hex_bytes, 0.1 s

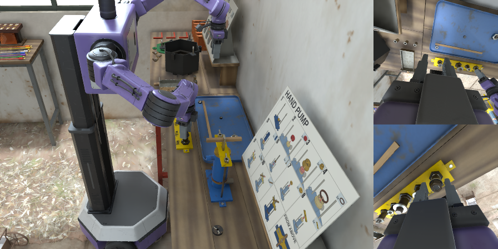R 13 867 1048, 0 100 0, -37 0 -93, 41. L 149 661 1384, 0 100 0, 9 0 -100, 36. Base. Camera 931, 1 62 79, 100 -2 0

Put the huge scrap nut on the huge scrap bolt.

8047FC7EB8008008008F88008008008008008009CA800800800
